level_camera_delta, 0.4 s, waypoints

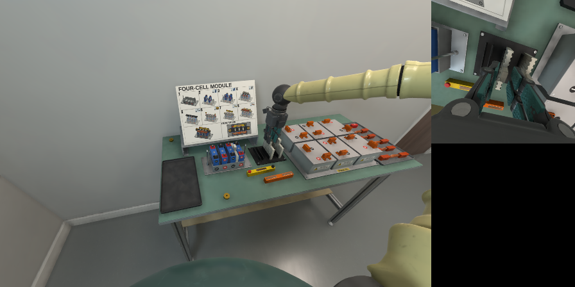R 285 508 638, 0 100 0, 97 0 23, 26. Base. Camera 627, 0 65 76, 100 0 0

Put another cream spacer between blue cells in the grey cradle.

R501514500500500501500 B500500500
